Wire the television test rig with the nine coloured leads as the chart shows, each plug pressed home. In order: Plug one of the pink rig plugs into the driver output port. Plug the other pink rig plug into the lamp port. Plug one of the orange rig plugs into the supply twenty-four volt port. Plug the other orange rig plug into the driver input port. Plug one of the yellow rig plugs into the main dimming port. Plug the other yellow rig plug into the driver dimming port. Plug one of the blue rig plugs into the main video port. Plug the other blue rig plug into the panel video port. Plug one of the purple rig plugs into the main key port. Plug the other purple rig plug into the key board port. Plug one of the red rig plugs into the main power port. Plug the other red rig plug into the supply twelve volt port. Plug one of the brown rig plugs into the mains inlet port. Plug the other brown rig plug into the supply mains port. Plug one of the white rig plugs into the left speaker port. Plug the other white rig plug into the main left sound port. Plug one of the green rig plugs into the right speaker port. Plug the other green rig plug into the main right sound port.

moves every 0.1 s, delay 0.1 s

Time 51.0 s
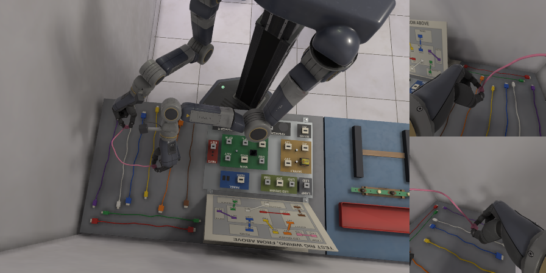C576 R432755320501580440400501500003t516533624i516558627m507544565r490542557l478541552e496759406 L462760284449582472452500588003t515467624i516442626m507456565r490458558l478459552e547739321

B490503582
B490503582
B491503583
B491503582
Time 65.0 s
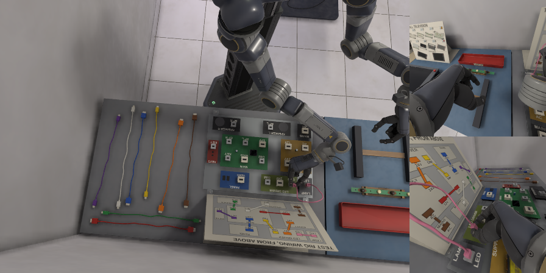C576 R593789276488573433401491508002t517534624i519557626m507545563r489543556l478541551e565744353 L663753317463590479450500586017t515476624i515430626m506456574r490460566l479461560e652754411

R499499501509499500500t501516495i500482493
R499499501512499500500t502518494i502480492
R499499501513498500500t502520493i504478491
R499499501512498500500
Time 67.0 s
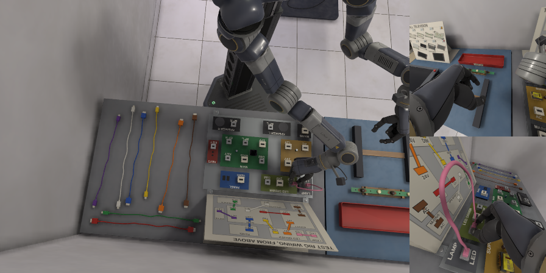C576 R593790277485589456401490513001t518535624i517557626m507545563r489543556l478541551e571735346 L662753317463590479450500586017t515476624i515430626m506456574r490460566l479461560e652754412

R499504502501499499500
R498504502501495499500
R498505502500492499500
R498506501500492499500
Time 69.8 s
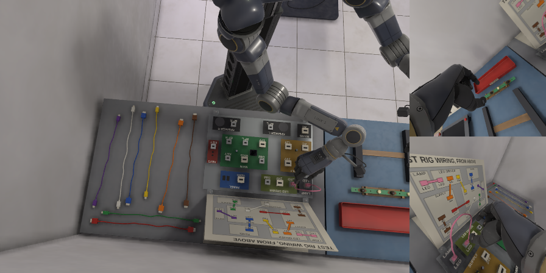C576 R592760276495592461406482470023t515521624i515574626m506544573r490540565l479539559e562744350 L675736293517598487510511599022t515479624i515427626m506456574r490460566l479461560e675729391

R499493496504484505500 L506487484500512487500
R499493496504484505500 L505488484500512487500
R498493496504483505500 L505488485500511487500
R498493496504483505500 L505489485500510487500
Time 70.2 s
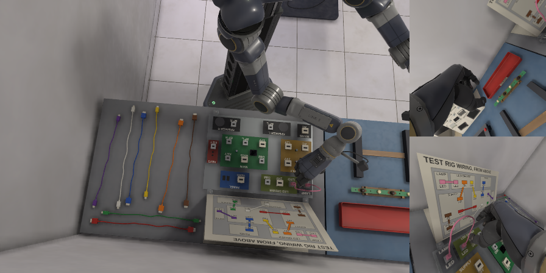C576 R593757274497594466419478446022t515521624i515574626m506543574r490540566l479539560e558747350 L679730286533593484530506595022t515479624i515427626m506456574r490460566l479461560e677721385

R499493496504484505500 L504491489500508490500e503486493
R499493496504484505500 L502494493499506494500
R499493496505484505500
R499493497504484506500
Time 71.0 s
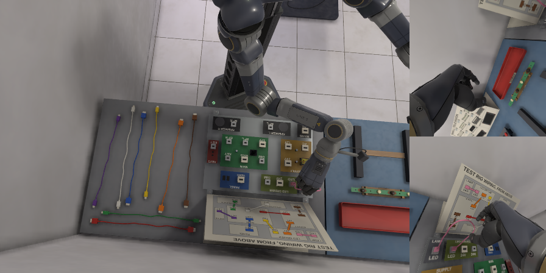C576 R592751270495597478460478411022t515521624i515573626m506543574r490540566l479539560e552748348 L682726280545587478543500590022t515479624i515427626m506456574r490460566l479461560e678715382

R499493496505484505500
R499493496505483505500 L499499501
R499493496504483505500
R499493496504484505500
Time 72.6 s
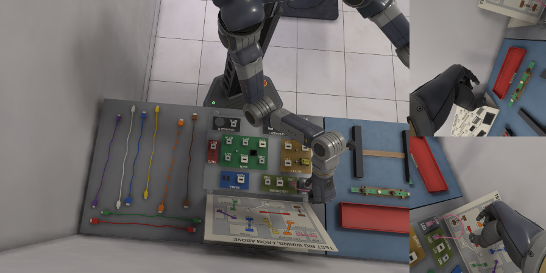C576 R592742265481598491544500410022t515521624i515573626m506543574r490540566l479539560e550742335 L682726280545587478543500590022t515479624i515427626m506456574r490460566l479461560e679715382

B500500498
B500500493
B500500486
B501500478
B501500470
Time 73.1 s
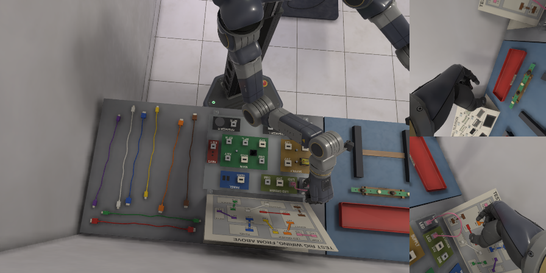C576 R589742264481598491541500409022t515521624i515573626m506543574r490540566l479539560e548742336 L679726277544587477545501589022t515479624i515427626m506456574r490460566l479461560e678716379

B501501462
B502501456
B502500450
B502500444
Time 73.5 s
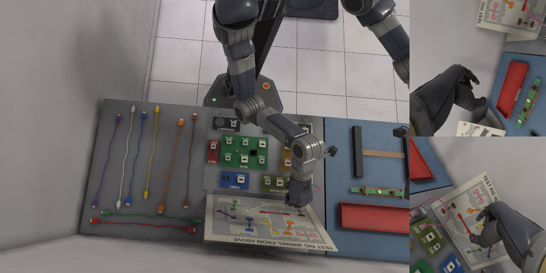C576 R572742262480598494531500405022t515521624i515573626m506543574r490540566l479539560e540742338 L663726265541587473555501584022t515479624i515427626m506456574r490460566l479461560e673716366

L498499501500500499500 B502501438
B502501433
B502500429
B502500426
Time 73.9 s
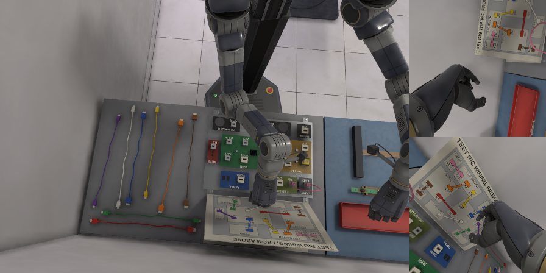C576 R543742263479598498512500401022t515521624i515573626m506543574r490540566l479539560e526742343 L633727248536587465570500572022t515479624i515427626m506456574r490460566l479461560e662715346

B503501423
B503501421
B502500420
B502500419
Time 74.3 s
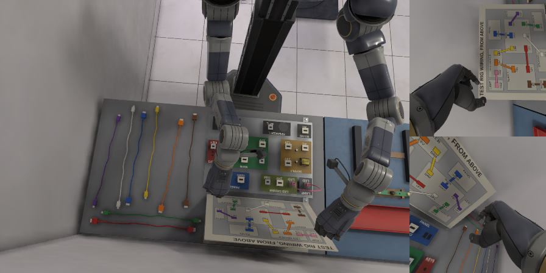C576 R508742271480598502489500401022t515521624i515573626m506543574r490540566l479539560e510742354 L592726236527587458585500553022t515479624i515427626m506456574r490460566l479461560e643715324

B503501419
B503501420
B502501421
B502501424
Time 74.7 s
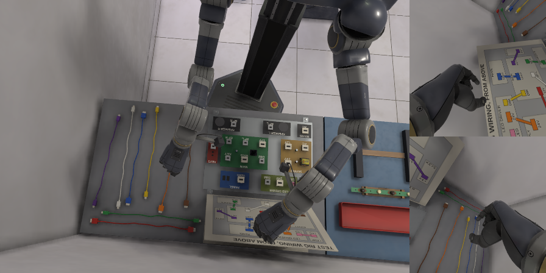C576 R474742289481598507464500407022t515521624i515573626m506543574r490540566l479539560e496742369 L546726235515587452595500531022t515479624i515427626m506456574r490460566l479461560e618715307

B503500427
B503500431
B502501435
B501501440
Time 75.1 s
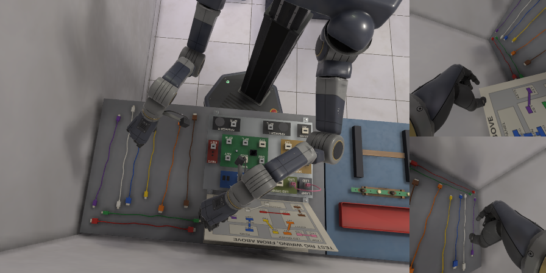C576 R447742313483598512444500417022t515521624i515573626m506543574r490540566l479539560e487742385 L506726243504587450600500508022t515479624i515427626m506456574r490460566l479461560e592715297

B502500446
B502500452
B501500458
B501500465
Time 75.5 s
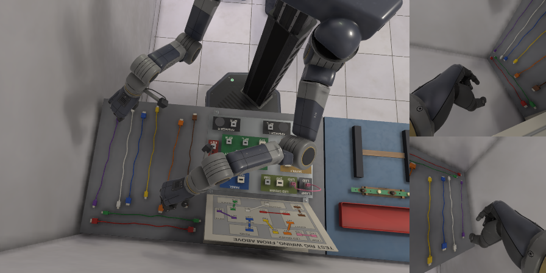C576 R432742334485598514431500428022t515521624i515573626m506543574r490540566l479539560e483742398 L477726255496587450600500491022t515479624i515427626m506456574r490460566l479461560e571715294

B501501473
B501501480
B500500487
hold
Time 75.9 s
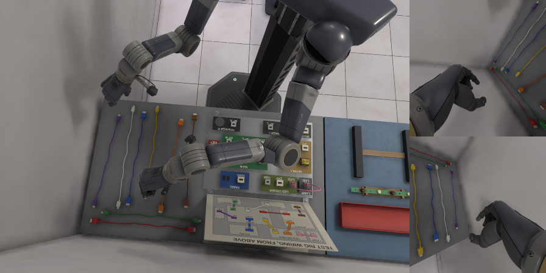C576 R425742346487598515424500434022t515521624i515573626m506543574r490540566l479539560e482742405 L463726263491587451598500482022t515479624i515427626m506456574r490460566l479461560e561715293

hold
hold
hold
hold
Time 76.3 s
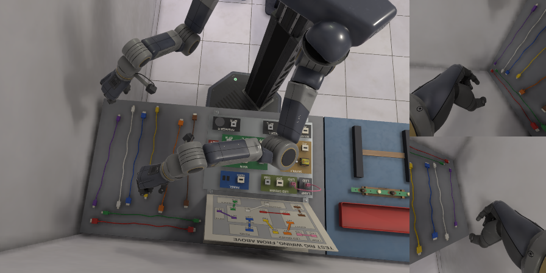C576 R425742347487598516424500435022t515521624i515573626m506543574r490540566l479539560e482742406 L462726264491587451598500481022t515479624i515427626m506456574r490460566l479461560e560715293

L500507500499500500500
L500516498
L499528494498500501500
L498539491496499501500
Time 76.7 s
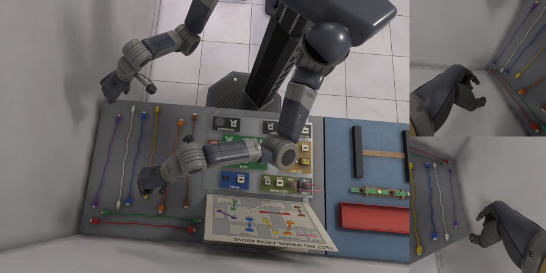C576 R424742347487598516424500435022t515521624i515573626m506543574r490540566l479539560e482742406 L462730263491586450598500481022t515479624i515427626m506456574r490460566l479461560e560717294

L499545491496499501500
L498546491496500501500
L498546490495500501500
L498546491495499501500e503514509
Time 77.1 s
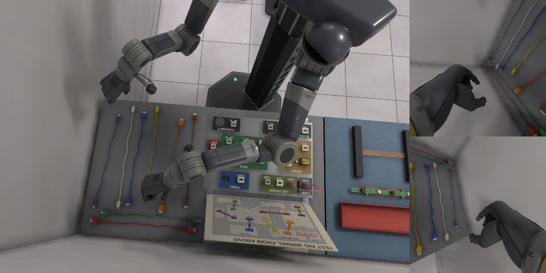C576 R425742347487598516424500435022t515521624i515573626m506543574r490540566l479539560e482742406 L461749258490583446598500482022t515479624i515427626m506456574r490460566l479461560e563726299

L498546491496499501500
L498546490496500502500
L498545491496500502500
L499544493496500501500
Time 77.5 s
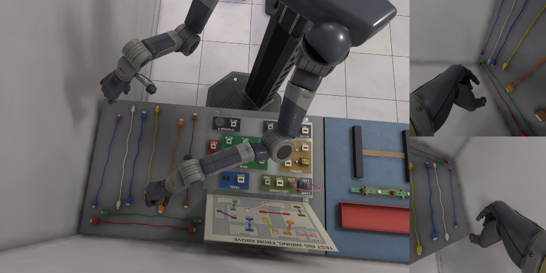C576 R425742347487598516424500435022t515521624i515573626m506543574r490540566l479539560e482742406 L459770253490579440599500483022t515479624i515427626m506456574r490460566l479461560e563733303

L499539496
L500534498
L501524500499499501500
L501514501
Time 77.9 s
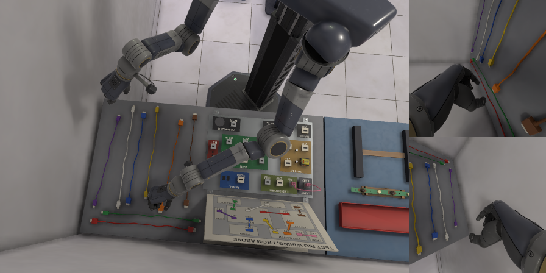C576 R424742347487598516424500435022t515521624i515573626m506543574r490540566l479539560e482742406 L459788250489577438599500483022t515479624i515427626m506456574r490460566l479461560e560735307

L501506502
hold
hold
hold
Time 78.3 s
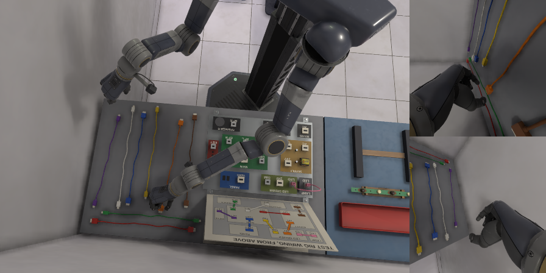C576 R425742347487598516424500435022t515521624i515573626m506543574r490540566l479539560e482742406 L459793250489577437599501484022t515479624i515427626m506456574r490460566l479461560e559736308

hold
hold
L500498501
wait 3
L502508502496501500500t500495500i500506500
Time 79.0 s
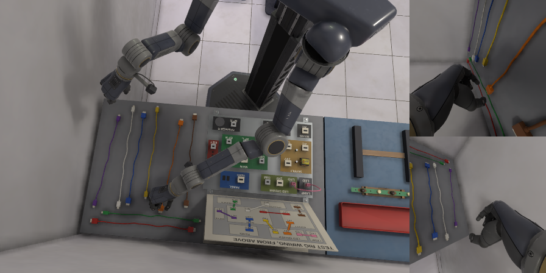C576 R424742347487598516424500435022t515521624i515573626m506543574r490540566l479539560e482742406 L459792250489577437599501484022t515479624i515427626m506456574r490460566l479461560e559736308

L503517503491502501500
L503518504489502502500t500495500i500506500
L501513503490502502500t500496500i500506500
L501507503494501501500t500496500i500506500
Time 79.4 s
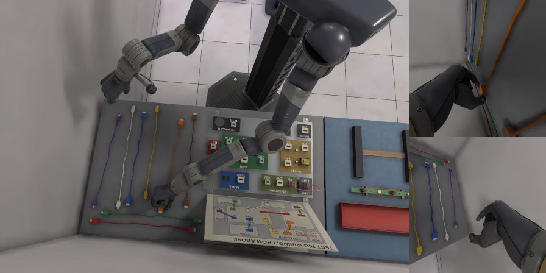C576 R425742347487598516424500435022t515521624i515573626m506543574r490540566l479539560e482742406 L459799251486568428598500481014t515474624i516434626m506456574r490460566l479461560e560740311

Lt500496500i500506500
Lt500496500i501507500
Lt500499500i500503499
Lt500494498i501508497m500500499r500500499l500500499
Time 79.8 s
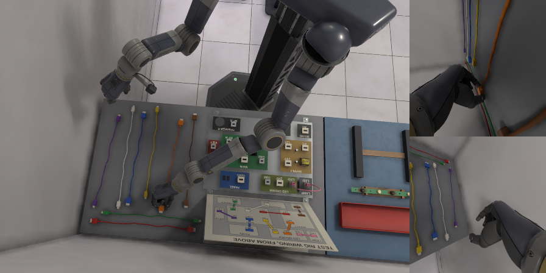C576 R424742347487598516424500435022t515521624i515573626m506543574r490540566l479539560e482742406 L459799251486566426598500481009t515472625i516438627m506456574r490460566l479461560e559742314

L501498500t501488496i502512495m500500497r500500497l500500497
L501490502t501484495i502514495
L501479504t501487496i502511496m500500497r500500497l501500497
L501469506502499500500t501492498i501507498m500500497r500500497l501499498
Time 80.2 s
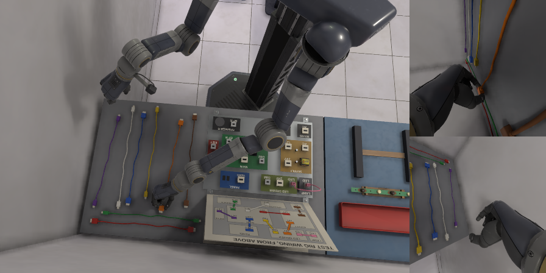C576 R424742347487598516424500435022t515521624i515573626m506543574r490540566l479539560e482742406 L459797251486566426598500481008t515471624i516440625m506456572r490460563l479461557e560742314

L501463507504498500500t501494499i501505499m500500497l501499498
L498469508508496501500m500500497r500500497l500500498
R502500501 L495479509512493501500t501492499i501508498m500500497l500500498
R506504500501503500500 L493485510514492501500t501494499i501507498m500500497r500499498l500500498e488490494
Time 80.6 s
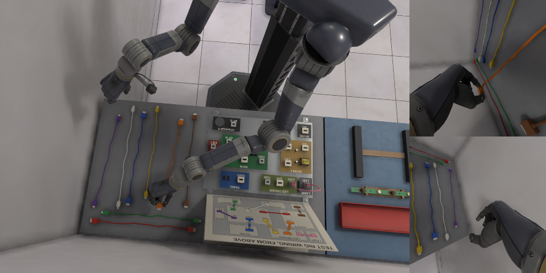C576 R425742347487598516424500435022t515521624i515573626m506543574r490540566l479539560e482742406 L459784254488572432599503486008t515471624i516439626m507456568r490460560l479460554e563742312

R513510498502506501500 L493487510515491502500m500500497l500499499
R523517496503511501500 L494488509516491502500l500499499
R531523495505515501500 L494489509516491502500r499499499
R535526494506516501500 L495489508516491502500
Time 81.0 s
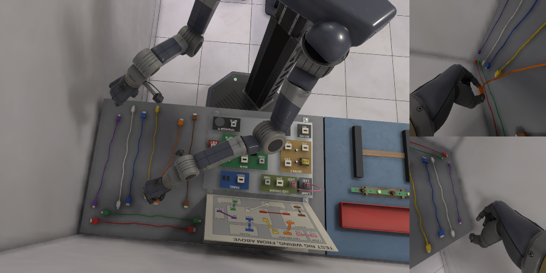C576 R432748346488597521416501446022t515521624i515573626m506543574r490540566l479539560e486744406 L456779259494586450600507500008t515471625i516439626m507456565r490459558l479459553e558738311

R535527493506517502500 L495489509516491502500
R535527494506517502500 L494489509516491502500
R535527494505517501500 L494490509516492502500
R534527494505517501500 L494489509516491502500
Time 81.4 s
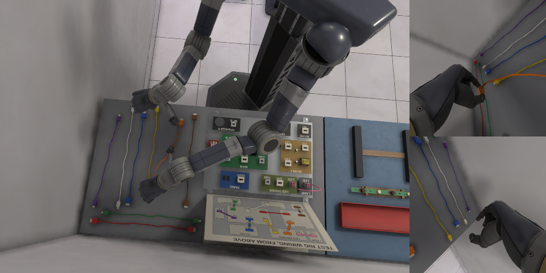C576 R448760343492594532405503469022t515521624i515573626m506543574r490540566l479539560e494746403 L453775263496596472598509516008t515471625i516439626m507456565r490458558l478459552e553735310

R534527494506517501500 L494489509516491501500
R534527494506517501500 L495489509516491501500
R534527494505517501500 L495490509516491502500
R533527494505516501500 L495491509516492502500
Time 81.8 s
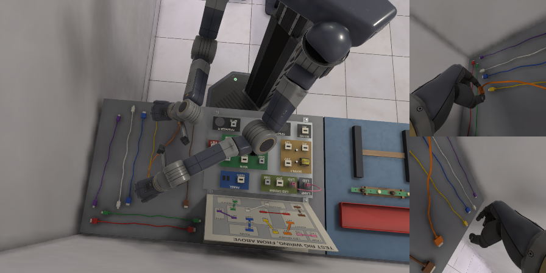C576 R463773341500591542400502495022t515521624i515573626m506543574r490540566l479539560e500744397 L450771268496600496595505532008t515471625i516439626m507456565r490458558l478459552e548731309

R530528495504514501500 L495490508515492502500
R522529497503510501500 L496493507511494501500
R512530499502506500500 L498495505507496501500
R505524501500503500500
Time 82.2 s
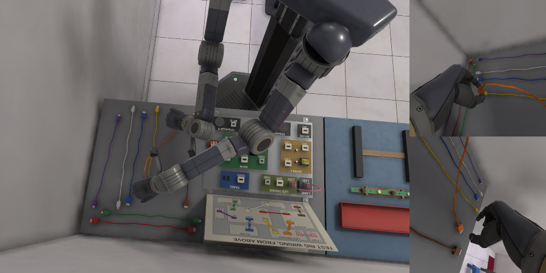C576 R475786339506588547401500514022t515521624i515573626m506543574r490540566l479539560e507740390 L448768271493599515591500542008t515471625i516439626m507456565r490458558l478459552e545727309

R501516501 L500499502501499500500
R500508502 L501499502
hold
hold
